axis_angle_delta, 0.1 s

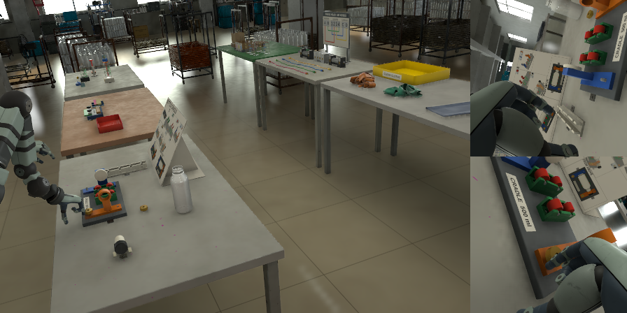R 380 -144 42, 0 0 -100, 99 -17 0, 40, tips 12 1 105, 12 71 106, 5 37 62, -8 34 56. L 523 157 174, 47 -5 -88, -43 86 -28, 30, tips 13 -10 105, 13 -68 105, 5 -36 62, -8 -34 55. Base. Camera -422 -1373 794, 78 49 -40, 49 -86 -10

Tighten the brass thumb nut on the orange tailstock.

right position: 1.3 1.1 0.0; rotation: 0.28 0.10 0.96 0.3; gripper: 4.2; thumb: 0.1 0.0 0.0; index: 0.2 0.4 0.0; middle: 0.0 0.0 0.0; ring: 0.0 0.0 0.0
left position: 0.1 0.1 -0.1; gripper: 3.0; thumb: 0.0 0.0 0.0; index: 0.0 0.0 0.0; middle: 0.0 -0.1 -0.1; ring: 0.0 0.0 0.0
base: 0.0 0.0 0.0
